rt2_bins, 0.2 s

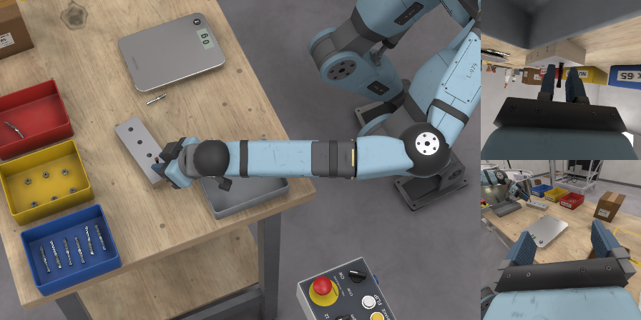R 554 -267 220, 79 61 -7, 61 -77 19, 94. L 833 265 58, 45 -54 -71, 77 64 0, 21. Camera 965 1099 1516, -17 -47 -87, -92 38 -3

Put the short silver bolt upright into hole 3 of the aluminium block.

0 128 128 128 128 128 128 0 123 130 139 130 126 127 198
